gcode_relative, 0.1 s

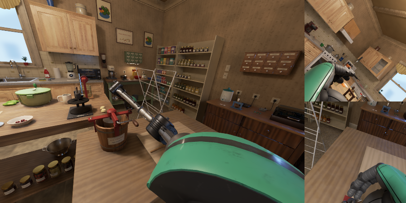R 548 -602 1067, 33 -18 -93, -50 -87 -1, 14, tips 16 30 124, 24 58 124, 7 61 126, -10 43 56, -22 42 51. L 530 255 1244, 83 -54 9, -51 -82 -25, 96, tips 15 12 123, 21 -106 124, 4 -106 125, -13 -107 122, -28 -104 102. Base. Head -60 18. Camera 76 -81 1386, 45 -82 -35, -86 -50 7

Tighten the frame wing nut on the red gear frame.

T1 G91 G1 X0.8 Y0.9 Z5.0 A0.9 B2.9 C11.0 S19.7
T1 M100 (thumb) 0.0 -1.1 -0.2
T1 M100 (index) -0.1 2.3 0.9
T1 M100 (middle) -0.1 2.2 -0.2
T1 M100 (ring) 0.1 -0.2 1.2
M100 (base) -0.3 0.2 0.0
